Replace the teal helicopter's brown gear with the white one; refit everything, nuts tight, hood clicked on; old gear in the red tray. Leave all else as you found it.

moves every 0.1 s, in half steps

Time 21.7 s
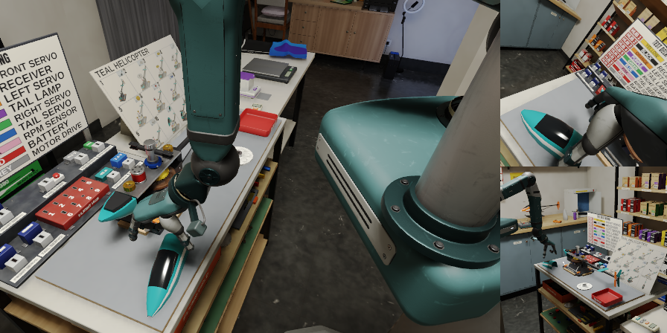C538 R462623343500600500402500517071t515488623i515605624m506544580e501483340

Rm500498493
Rm500500495
hold
hold
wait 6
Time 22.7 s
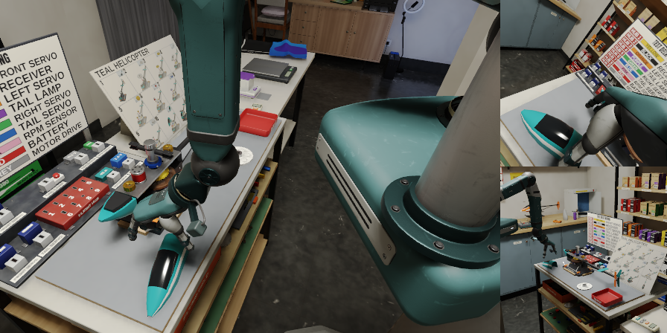C538 R462623343500600500402500517072t515488623i515605624m506544575e501483340

R499466512500504500500t500506502i500489502
R495434525500506500500t500511501
R489418548500510500500t500511501i500491501
R487422569500514500500t500509500i500495500
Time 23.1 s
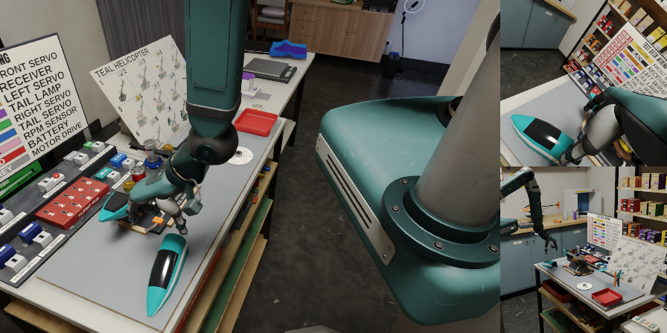C538 R461613348500600500402500521056t515498625i515595625m506544575e506474342

R483428582500518500500t500503500i500496500
R483436590500518500500t500503500i500496500
R481440596501518498500t500515500i500484500m500500498
R481446599501518498500t500505500i500494500m500500499
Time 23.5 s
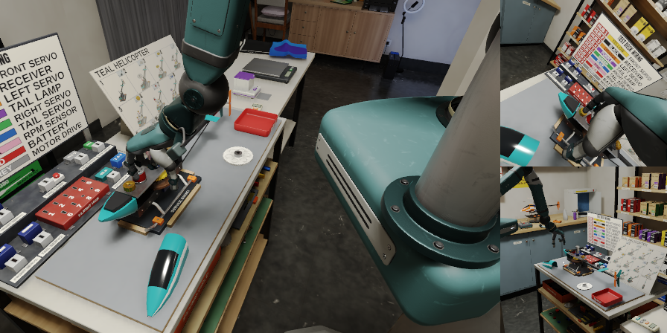C538 R457599366500600500406500534044t515506625i515586626m506544574e515464349

R482452601500518500500t500497500i500504500m500500501
R481458603500518500500m500500501
R482466597500516500500
R486478585500514500500
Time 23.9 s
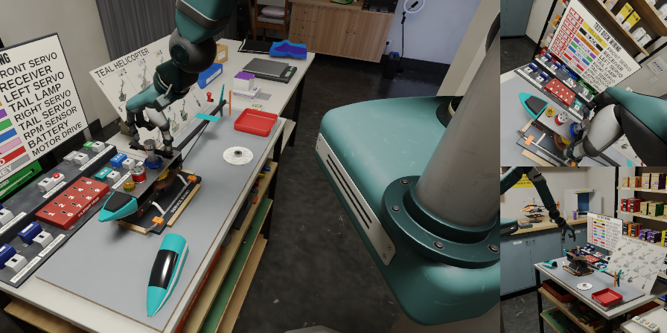C538 R452590386500600500411500545048t515504625i515589626m506544574e520462356

R491508559
R495536535502504501500
R499556516
R504560505
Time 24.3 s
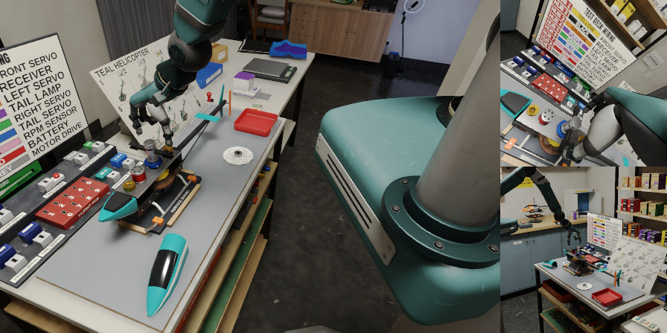C538 R451596394500600500413500549049t515503625i515590626m506544574e517467361

R513540495500500500500
R523516487
R517500478500498500500
R506500473500496500500
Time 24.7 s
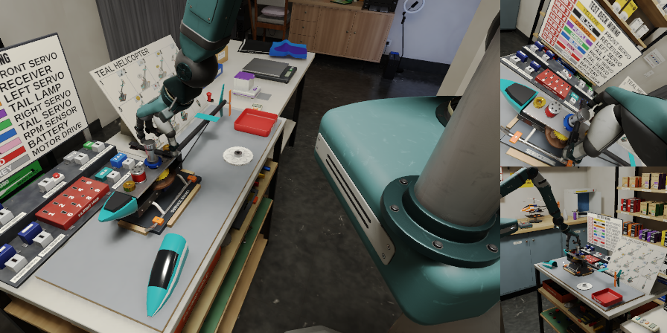C538 R453601392500600500413500549053t515503625i515598624m506544574e516470362

R505500472500496500500i500491501
R511500476i500489501
R518500484i500488501
R523500494i500488501
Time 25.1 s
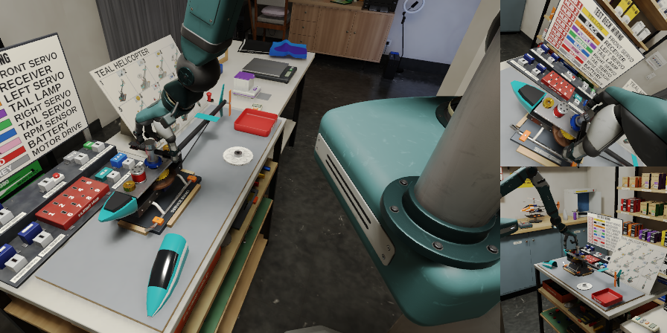C538 R455601388500600500412500547050t515503625i516593625m506544574e516469360

R526500508500504500500
R524500519500506500500i498495500
R519500530498508499500i497499500
R512500535498508499500i497503500
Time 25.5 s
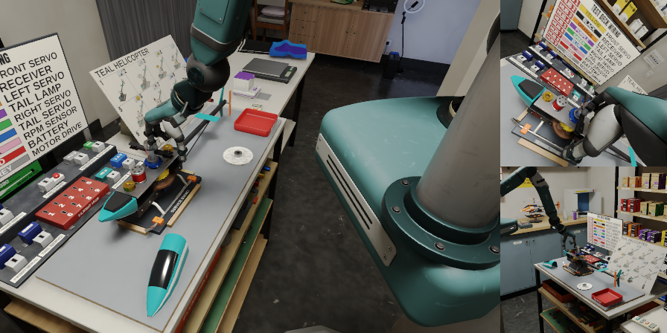C538 R459601390500600500413500550045t515503625i516581626m506544574e517468361

R504498534500506500500i498506500
R494500527i499508500
R485500514i500508499
R482500502500498500500i501506499
